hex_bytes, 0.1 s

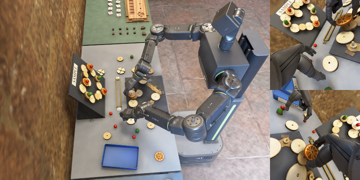R -18 1185 865, -1 100 0, -84 -1 -54, 49, tips 13 7 105, 20 69 106, 5 68 106, -8 34 50, -18 33 46. L -29 1193 684, 1 100 0, 90 0 -43, 71, tips 13 2 104, 20 -81 105, 6 -81 105, -8 -34 55, -18 -33 50. Base. Camera 1259, 0 80 60, 100 -1 0

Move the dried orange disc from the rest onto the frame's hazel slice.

8077F780C800800800953800800800800800800800800800800800800800800800771754852800800800206800800800800800800800800800800800800800800800800800800
